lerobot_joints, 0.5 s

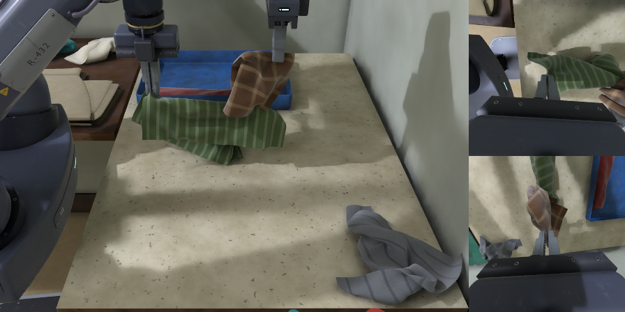R joints -35 61 -6 39 -8 87 40, 569 89 248, 1 8 -100, 12 99 8, 6. L joints 1 15 24 124 -30 55 -54, 335 140 164, 0 0 -100, 99 -12 0, 3. Torso joints 489. Base. Camera 398 -712 611, 9 80 -59, 99 -11 0
{"right_j1.pos": -35.1, "right_j2.pos": 61.3, "right_j3.pos": -6.1, "right_j4.pos": 39.4, "right_j5.pos": -8.3, "right_j6.pos": 87.3, "right_j7.pos": 39.7, "right_grip.pos": 6, "left_j1.pos": 0.5, "left_j2.pos": 14.9, "left_j3.pos": 23.7, "left_j4.pos": 123.6, "left_j5.pos": -30.2, "left_j6.pos": 55.0, "left_j7.pos": -54.0, "left_grip.pos": 2, "t1.pos": 489.3, "forward.pos": 0.0, "left.pos": 0.0, "turn_left.pos": 0.0}

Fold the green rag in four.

{"right_j1.pos": -30.6, "right_j2.pos": 55.1, "right_j3.pos": -5.5, "right_j4.pos": 56.9, "right_j5.pos": -7.5, "right_j6.pos": 73.0, "right_j7.pos": 36.4, "right_grip.pos": 5, "left_j1.pos": -4.7, "left_j2.pos": 23.0, "left_j3.pos": 21.2, "left_j4.pos": 125.5, "left_j5.pos": -38.3, "left_j6.pos": 49.9, "left_j7.pos": -42.5, "left_grip.pos": 3, "t1.pos": 489.3, "forward.pos": 0.0, "left.pos": 0.0, "turn_left.pos": 0.0}
